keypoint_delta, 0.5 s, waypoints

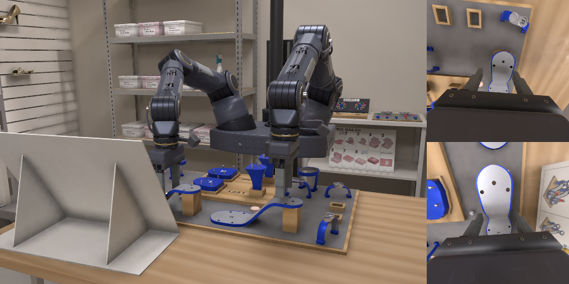R -129 352 1003, 0 100 0, -40 0 -92, 67. L 164 311 884, 0 100 0, -40 0 -91, 67. Base. Camera 1199, 0 22 98, 100 2 0

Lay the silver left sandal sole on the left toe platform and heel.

R500524500499500500501500500 L499500501502500498502500498 B500500500
